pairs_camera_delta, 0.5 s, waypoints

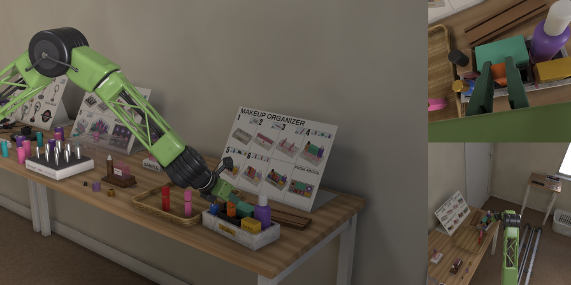R 62 173 1559, 56 45 69, 68 23 -70, 18. Base. Camera 745, 0 -95 -31

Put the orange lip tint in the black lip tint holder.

position x=+0 y=+3 z=+1 rotation rx=-0.1 ry=+0.2 rz=+0.0 grip=-18 | base forward=+0 left=+0 turn_left=+0.0
